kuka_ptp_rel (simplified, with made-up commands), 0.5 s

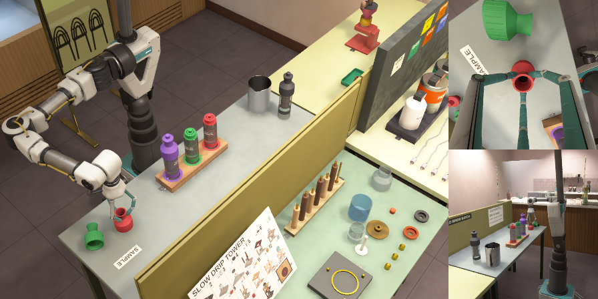R joints 100 87 -95 100 -90 89 70, 448 -475 68, 0 0 -100, -55 84 0, 29, tips 0 -21 199, 18 10 199, -18 11 199. Torso joints 265. Base. Camera 1442 -987 1546, -46 50 -73, 75 67 -1

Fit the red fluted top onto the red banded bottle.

PTP_REL {A1 5.30, A2 -7.91, A3 3.82, A4 -0.51, A5 3.08, A6 8.46, A7 10.75}
GRIP(14.5)
SET_thumb({thumb_x 0.0, thumb_y 1.1, thumb_z 0.0})
SET_index({index_x -2.2, index_y -0.9, index_z -0.8})
SET_middle({middle_x 2.3, middle_y -0.9, middle_z -0.8})
